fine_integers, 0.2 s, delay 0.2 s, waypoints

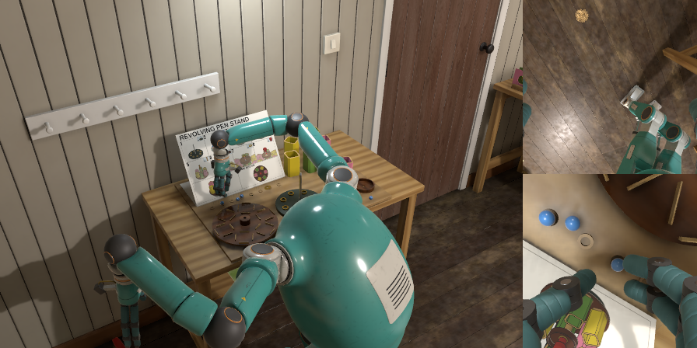R 580 -171 859, -1 1 -100, -24 97 1, 22, tips 0 -20 145, 12 19 147, -12 19 146. L 262 549 1009, 0 0 -100, 61 -79 0, 126, tips 0 75 145, 12 -74 147, -12 -74 147. Base. Camera -521 1034 1998, 50 -67 -55, -81 -59 -3
57990,-17053,85910,3752,-31118,-193,2163,0,-1993,14540,1152,1862,14669,-1151,1897,14634,26184,54850,100882,29739,10100,54,12610,0,7514,14545,1152,-7403,14656,-1151,-7403,14656,0,0,0

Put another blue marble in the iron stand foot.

59020,-16166,84422,3780,-31182,-231,2210,0,-1951,14537,1152,1873,14664,-1151,1947,14631,26213,54834,100887,29727,10099,61,12610,0,7514,14544,1152,-7403,14656,-1152,-7403,14656,-6,-2,1
